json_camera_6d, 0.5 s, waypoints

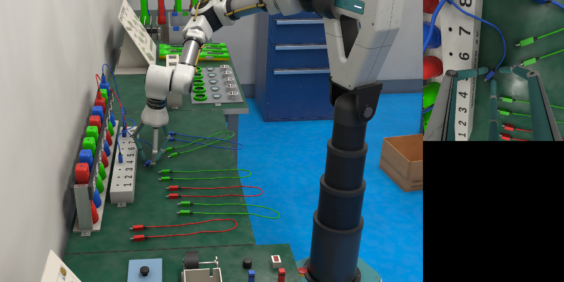R -197 63 1744, -14 85 51, 94 27 -19, 30, tips 0 -21 199, 18 11 199, -18 11 200. Base. Camera 863, 0 -89 -45
{"arm": {"position": [-0.197, 0.063, 1.744], "rotation": [0.302, -0.458, 0.836, 0.943, 0.272, -0.192], "gripper": 0.030, "thumb": [0.000, -0.021, 0.199], "index": [0.018, 0.011, 0.199], "middle": [-0.018, 0.011, 0.200]}, "base": [0.000, 0.000, 0.000]}

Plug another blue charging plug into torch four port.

{"arm": {"position": [-0.197, 0.066, 1.746], "rotation": [0.302, -0.457, 0.837, 0.943, 0.272, -0.192], "gripper": 0.012, "thumb": [0.000, -0.011, 0.199], "index": [0.011, 0.006, 0.199], "middle": [-0.011, 0.006, 0.199]}, "base": [0.000, 0.000, 0.000]}
